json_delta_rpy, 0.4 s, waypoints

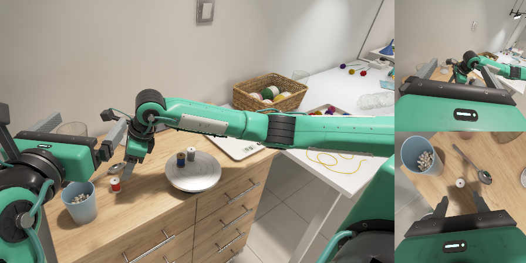R 628 244 98, 18 33 -93, 89 -45 1, 62. L 511 334 346, 74 -67 -7, -67 -74 1, 110. Camera 124 394 588, 64 -50 -58, -59 -81 5

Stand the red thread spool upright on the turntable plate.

{"right": {"position": {"x": 11.8, "y": 16.2, "z": -10.0}, "rotation": {"roll": 0.6, "pitch": -0.4, "yaw": -0.1}}, "left": {"position": {"x": 0.1, "y": -1.1, "z": 0.3}, "rotation": {"roll": 0.1, "pitch": 0.0, "yaw": 0.0}}}
